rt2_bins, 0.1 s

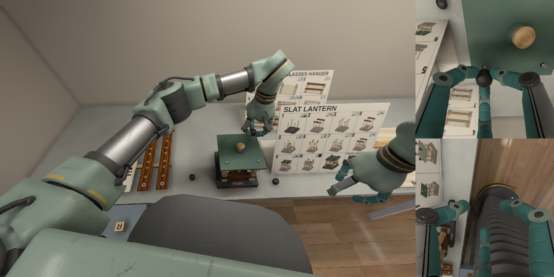R 319 -352 999, -1 0 -100, -99 13 1, 53, tips 0 -35 147, 30 17 147, -30 17 147. L 509 -106 996, 0 0 -100, -61 79 0, 21, tips 0 17 145, 16 -9 146, -16 -9 146. Base. Head 8 50. Camera 102 8 1427, 63 9 -77, 14 -99 0

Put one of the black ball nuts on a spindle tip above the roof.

0 128 128 128 128 128 128 159 128 128 128 128 128 128 128 128 128 129 127 126 128 128 130 245 128 128 128 128 128 128 128 128 128 128 128 128 128 128
